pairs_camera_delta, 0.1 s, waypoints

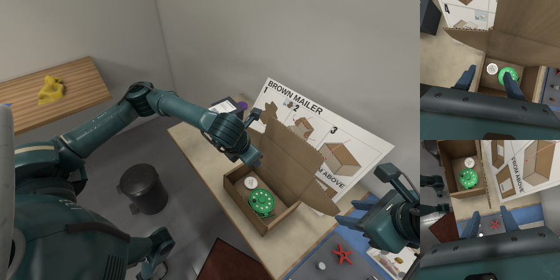R 315 163 431, -9 25 96, 82 -54 21, 45. L 118 46 585, 40 32 86, 57 64 -51, 61. Base. Camera 1502, -5 -63 -77

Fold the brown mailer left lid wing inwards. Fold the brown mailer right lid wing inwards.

R: position x=+1 y=+0 z=+0 | L: position x=-15 y=-43 z=+7 rotation rx=+2.9 ry=+15.4 rz=+20.0 | base forward=+0 left=+0 turn_left=+0.0
